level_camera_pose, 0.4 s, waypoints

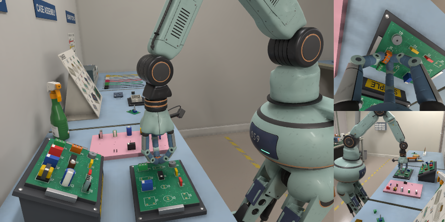R -34 348 645, -1 100 2, 19 2 -98, 7, tips 0 -19 146, 7 5 143, -6 4 145. Base. Camera 400, -1 31 95, 100 3 0
R491587411499600502519502402007t500500500i500500500m500500500 B500500500

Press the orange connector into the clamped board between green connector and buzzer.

R491588411503600501519500402005t500521488i489487491m514479484 B500501500
